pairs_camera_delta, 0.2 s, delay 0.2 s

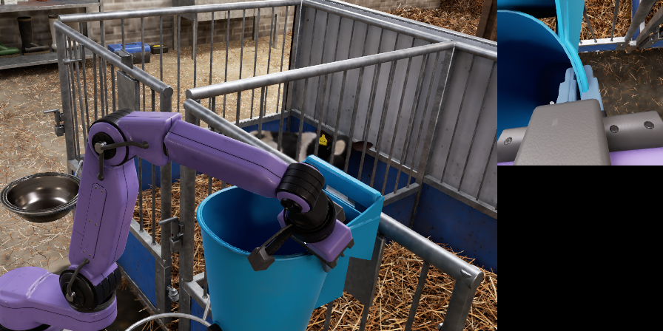R 118 143 836, 25 54 80, 69 48 -54, 8. Camera 1725, 7 -89 -46

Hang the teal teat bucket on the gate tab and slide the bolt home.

position x=+7 y=+3 z=+1 rotation rx=+1.1 ry=-0.4 rz=+0.0 grip=-8
